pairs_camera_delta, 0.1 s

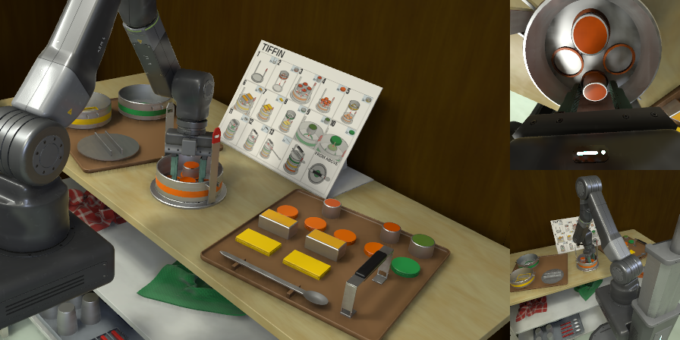R -156 29 1559, -10 95 29, 100 9 4, 51. Base. Camera 1552, 10 -88 -46

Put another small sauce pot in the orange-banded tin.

position x=+0 y=-8 z=-3 | base forward=+0 left=+0 turn_left=+0.0
